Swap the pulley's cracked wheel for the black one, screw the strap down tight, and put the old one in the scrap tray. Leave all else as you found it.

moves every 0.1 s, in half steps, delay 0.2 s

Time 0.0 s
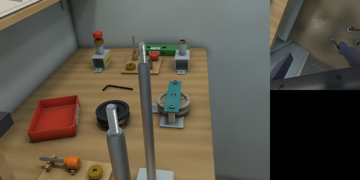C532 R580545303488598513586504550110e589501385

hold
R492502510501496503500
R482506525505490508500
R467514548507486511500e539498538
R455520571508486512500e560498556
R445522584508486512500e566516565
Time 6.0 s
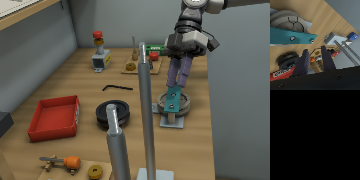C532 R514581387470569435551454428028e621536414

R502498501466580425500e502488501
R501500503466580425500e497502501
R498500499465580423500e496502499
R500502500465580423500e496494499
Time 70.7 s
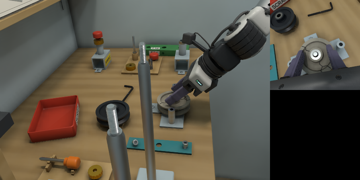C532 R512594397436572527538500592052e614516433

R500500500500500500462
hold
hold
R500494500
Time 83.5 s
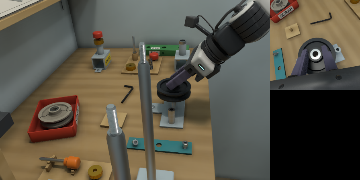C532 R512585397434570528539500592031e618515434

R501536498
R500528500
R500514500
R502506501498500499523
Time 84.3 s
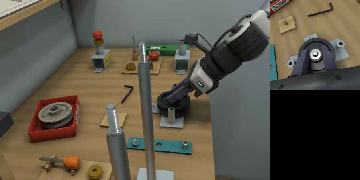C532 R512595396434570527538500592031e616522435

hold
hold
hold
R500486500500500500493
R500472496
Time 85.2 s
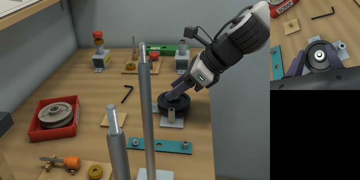C532 R511588393434571526537500593047e615518434

R458498395501488498500
R459510397498488499500
R466526413498486499500
R477538436500488500500
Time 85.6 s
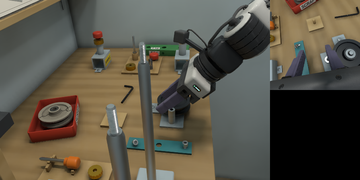C532 R504585376433572521529499596047e599517429

R487538465500492500500
R496528488
R500514500
hold
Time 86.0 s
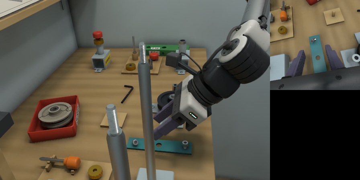C532 R499593362432572515521499598047e587523425

hold
hold
R500510500
R500522500
R500534500
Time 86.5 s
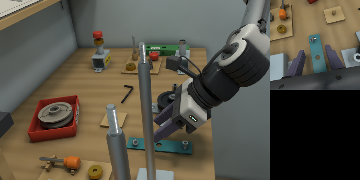C532 R499594362432572515521500598047e587524425

R500538500
R503538499e492518497
R503532499e494514498
R500518500
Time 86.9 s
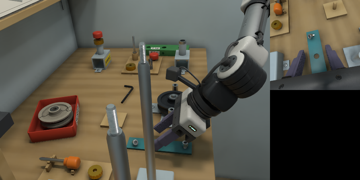C532 R499601362432572515521500598047e586528425

hold
hold
R500500500500500500494
hold
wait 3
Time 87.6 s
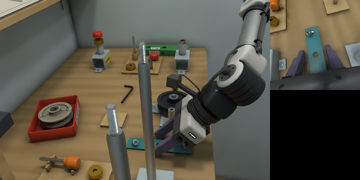C532 R499604362432572515521500598047e585530424

R500500500500500500494
hold
R500500500500500500494
hold
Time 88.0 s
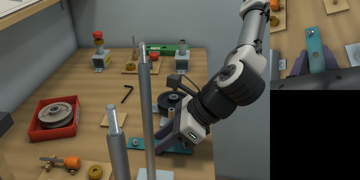C532 R499604362432572515521500598036e585530424

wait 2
R500496500
R500490500
R500482500
R500478500
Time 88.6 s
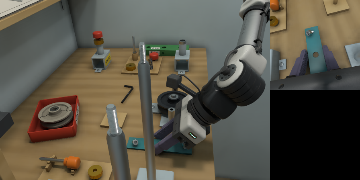C532 R499604362432572515521500598036e585530424

R500484500
hold
hold
R500472500500500500490
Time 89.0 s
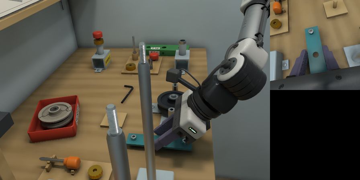C532 R499601362432572515521500598036e585528424

R502446501500502500500
R502440505500516500500
R504456512500530500500
R504468518500538500500
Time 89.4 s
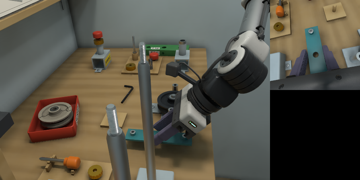C532 R499595362432572515522500598036e586524424

R507472526500540500500
R510476529500540500500
R512480532502540501500
R512486536502540501500
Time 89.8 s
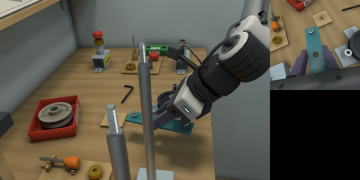C532 R500588366438572531544500590035e582521422

R514490537500540500500
R514492537500540500500
R514494537500540500500
R514496537501540498500e486500491
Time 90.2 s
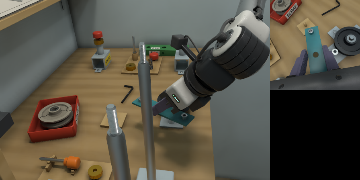C532 R503585373449572547568500574035e579521420

R515498535501540498500e485494488
R517498536502540501500e485478484
R517500536502540501500e487458482
R517498536500540500500e488456481
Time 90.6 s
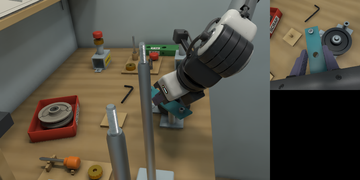C532 R506584380465572559586500551035e577522418

R517500534500540500500e490460481
R517502534500538500500e491472484
R515502533500538500500e492486488
R516502532500540500500e491494490
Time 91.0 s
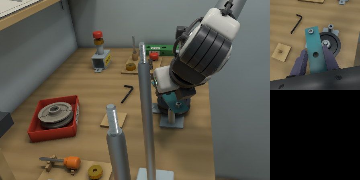C532 R509584388483572567597500525035e574514414

R516506532500540500500e488486485
R516512527500540500500e488492487
R513516522500536500500e486498486
R508518512500524500500e488496487
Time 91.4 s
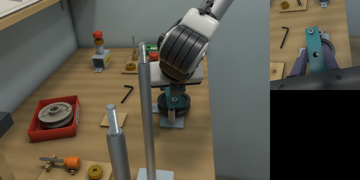C532 R512585394502572569600500497035e573511412

R502512505e492490488
Re495492492
R500500500
hold
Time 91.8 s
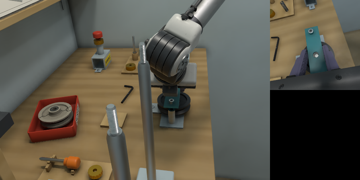C532 R514589397514572568598500479035e570510410

hold
R503502499
R503506499
R503508499
R500508500
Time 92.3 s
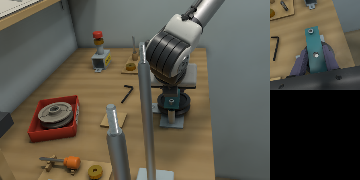C532 R514589397514572568598500480035e570510409

R500508500
R500508500
R500508500
R500506500501502498519
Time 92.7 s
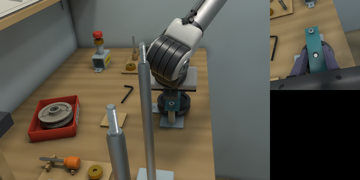C532 R514591397514572568598500480035e570511409

hold
R501502498500500500500
hold
hold
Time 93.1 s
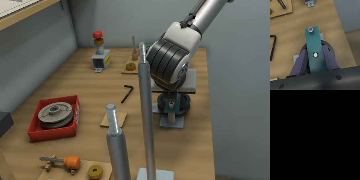C532 R514592397515572568598500479035e569512409

R500500500
hold
hold
R500488500
R497476503500498500474
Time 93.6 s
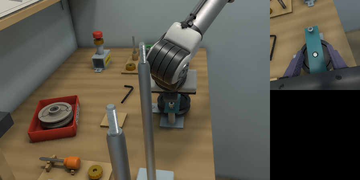C532 R514592397514572568598500479054e570512409

R486472516496486499500
R471476532490470498500e532472518
R463482542487462500500e538472523
R461490543489462500500
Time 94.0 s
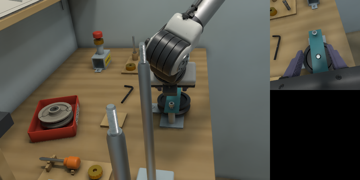C532 R513588399511573568599499486054e571510410

R461496541491462501500
R459498540493460502500e539510534
R459498540495460502500e540522536
R459500540495460502500e541522534
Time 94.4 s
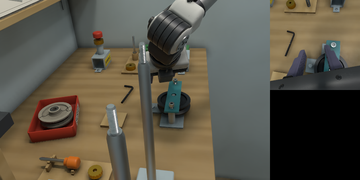C532 R505586408493578562599498513036e579506415

R461500541497460503500e537512527
R461500543499460504500e535504521
R461502541500460504500
R461504541500460504500
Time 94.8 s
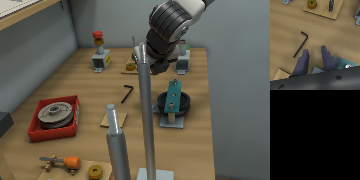C532 R497586416476579556591500540028e586510421

R462506539502460505500
R462508539502460505500
R463514537504460506500
R465520536505460508500e520520514
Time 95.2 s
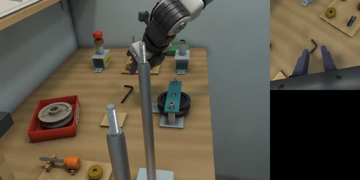C532 R488587425459578547576501565028e593512425

R471530528505462508500
R479536518507462509500
R487532506507462509500
R494520500509464510500
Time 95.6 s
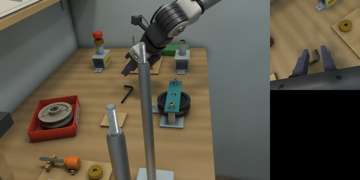C532 R482592431444574536556502583028e597516428

R497506497506478507500
R501502498
hold
hold
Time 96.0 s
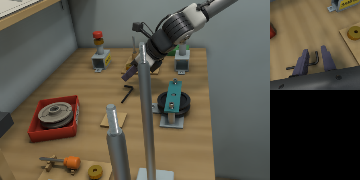C532 R480595432434570528538499592028e602520431

R500510500
R500520500
R500530500
R499532502
R500532500
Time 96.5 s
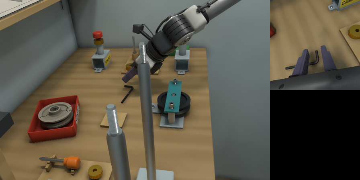C532 R481597432434570528538499592028e601522431

R500530500
R500518500
hold
hold
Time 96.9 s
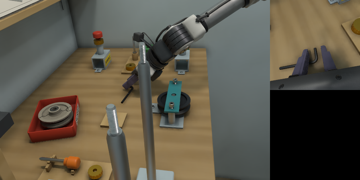C532 R480603432434570528538499592028e601526431

R500504500500500500472
hold
hold
hold
hold
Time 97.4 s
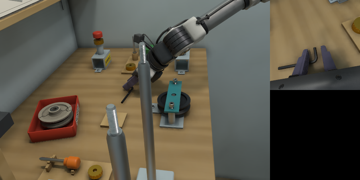C532 R480604432433569528538499592028e601527431

hold
hold
R500494500
R500482500
R499460502
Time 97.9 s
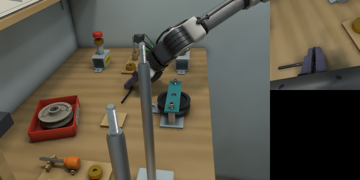C532 R480604432433569528538499592006e601527431

R500448500
R500462500
hold
hold
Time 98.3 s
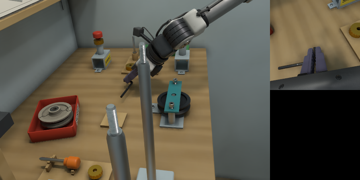C532 R481597432434569528538499592006e602522431

hold
R500498500
R500488500493506502500
R500472500483516505500
R505450498476524508500
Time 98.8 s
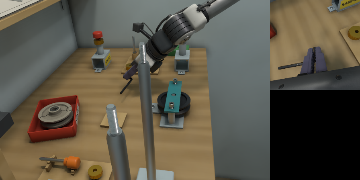C532 R480595432434569528538499592006e602521431

R511430493473528509500
R524418487473528509500e531464503
R537416480473528509500e544458503
R546430474473528509500e547468505
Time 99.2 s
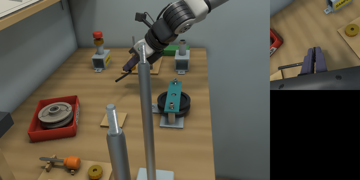C532 R482586431434570527551515585006e605518432

R546454474473528509500e545486506
R535476481463540514500e535510509
R517490489446558520500
R503498497433572526500
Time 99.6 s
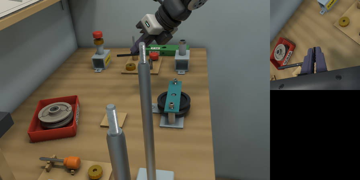C532 R490572426435571527565534569006e614512432

R498502499428578529500
R498502499427580530500
R500500500427580530500
R500498500427580530500
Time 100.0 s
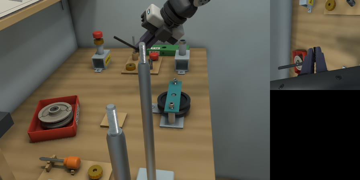C532 R492571425435571527575565512006e617523435

R498500499427580530500e492564497
R498500499428580529500
R500500500428580529500
R511498493435568525500
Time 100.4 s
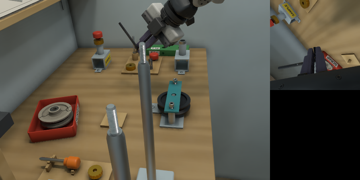C532 R492571425434571527546565440006e617539435

R530494483453550519500
R553492471468534512500e533532497
R575496459473528509500e548528498
R585510450473528509500e555540495
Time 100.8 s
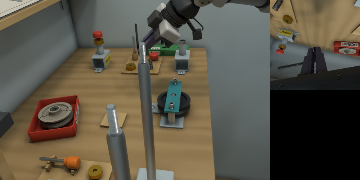C532 R495571423435571527499534406006e617552434

R585526448473528509500e555554489
R571540458474528507500
R549554471474528507500
R527556484479522505500
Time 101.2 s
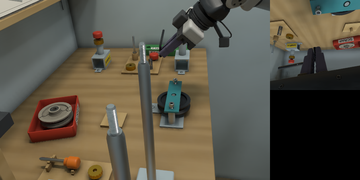C532 R511572414435571527477515404006e628560433

R512544492
R503524497497502501500
hold
hold
